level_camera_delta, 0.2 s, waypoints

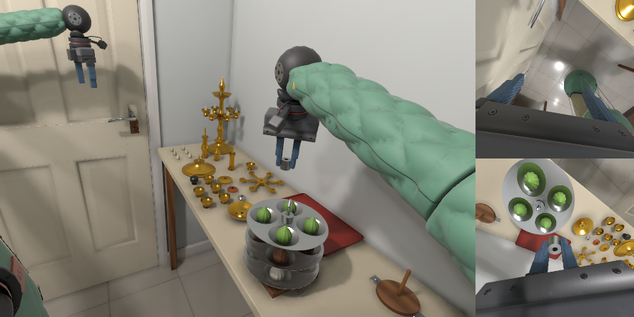R 129 242 549, 5 98 17, -95 0 30, 22. L -558 163 998, 0 100 0, 73 0 -68, 110. Base. Camera 521, 3 40 91, 100 -6 0

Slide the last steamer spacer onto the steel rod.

R510518457500500500478 L500500500500500500500
